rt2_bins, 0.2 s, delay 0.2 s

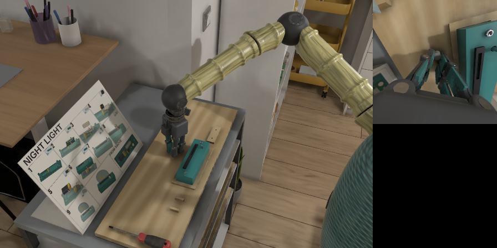R 740 39 46, 1 0 -100, -95 31 -1, 15. Camera 174 845 1026, 41 -63 -66, -84 -54 0

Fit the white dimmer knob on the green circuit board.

0 125 127 152 128 128 142 255
